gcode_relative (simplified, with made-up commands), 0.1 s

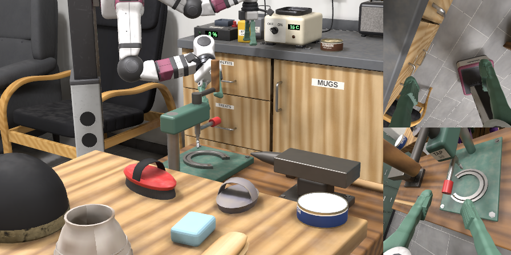R 269 -516 895, -4 -82 -57, -51 51 -69, 50. L 562 212 928, 0 0 -100, 0 -100 0, 100. Camera -47 -2283 1395, 13 94 -31, 99 -15 -3

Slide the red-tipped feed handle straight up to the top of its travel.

M2
